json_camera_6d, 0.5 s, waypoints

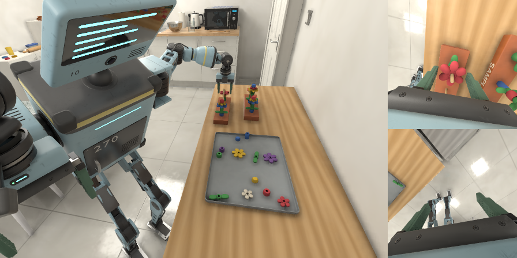R -225 140 311, 5 81 58, -64 47 -61, 110. L 203 -246 1275, 5 82 57, 97 9 -21, 67. Base. Camera 1429, -5 -81 -58
{"right": {"position": [-0.225, 0.140, 0.311], "rotation": [0.766, 0.345, -0.542, -0.641, 0.472, -0.606], "gripper": 0.110}, "left": {"position": [0.203, -0.246, 1.275], "rotation": [0.221, -0.568, 0.793, 0.974, 0.089, -0.208], "gripper": 0.067}, "base": [0.000, 0.000, 0.000]}

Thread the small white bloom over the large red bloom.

{"right": {"position": [-0.225, 0.140, 0.311], "rotation": [0.766, 0.345, -0.542, -0.641, 0.471, -0.606], "gripper": 0.110}, "left": {"position": [0.200, -0.273, 1.256], "rotation": [0.213, -0.568, 0.795, 0.975, 0.077, -0.207], "gripper": 0.067}, "base": [0.000, 0.000, 0.000]}
